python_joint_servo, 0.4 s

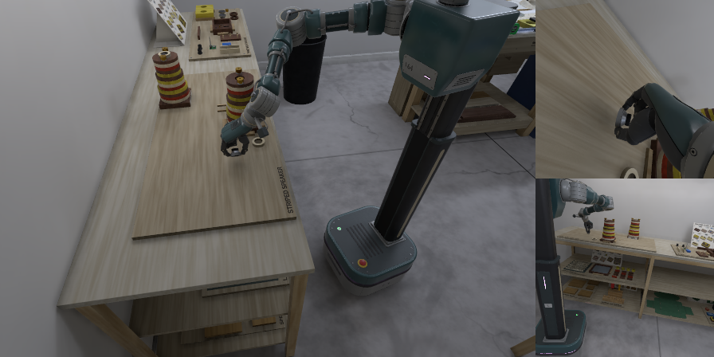R joints 81 33 -105 86 42 -67 81, 642 -142 925, -2 -14 -99, 97 -22 1, 23, tips 13 20 124, 15 71 125, 6 45 63, -10 43 56, -22 42 51. Torso joints 784. Base. Camera 810 627 1584, -24 -66 -71, -93 36 -1
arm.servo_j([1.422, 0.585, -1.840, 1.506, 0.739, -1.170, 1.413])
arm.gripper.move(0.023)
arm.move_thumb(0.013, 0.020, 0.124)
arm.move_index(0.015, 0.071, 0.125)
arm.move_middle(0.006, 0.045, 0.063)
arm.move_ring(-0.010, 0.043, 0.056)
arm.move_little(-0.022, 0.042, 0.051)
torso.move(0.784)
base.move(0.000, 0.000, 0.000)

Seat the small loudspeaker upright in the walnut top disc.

arm.servo_j([1.364, 0.702, -1.778, 1.556, 0.727, -0.914, 1.514])
arm.gripper.move(0.008)
arm.move_thumb(0.013, 0.029, 0.122)
arm.move_index(0.017, 0.060, 0.123)
arm.move_little(-0.021, 0.041, 0.052)
